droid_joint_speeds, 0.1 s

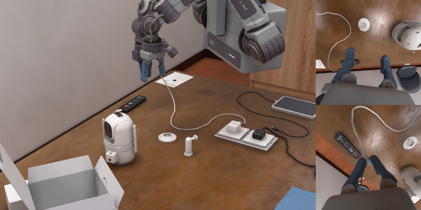R joints 154 -8 11 124 -4 -30 -3, 323 -143 171, -3 2 -100, -32 95 3, 10. L joints 157 -13 26 105 -1 -48 -44, 358 46 240, 0 1 -100, 96 28 0, 61. Torso joints 436. Base. Camera 873 1554 889, -30 -85 -43, -94 34 -2

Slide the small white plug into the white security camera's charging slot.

[-0.23, 0.14, 0.08, -0.41, 0.02, -0.67, 0.53, 0.93, 0.00, 0.00, 0.00, 0.00, 0.00, 0.00, 0.00, 0.15, 0.000, 0.000, 0.000, 0.00]
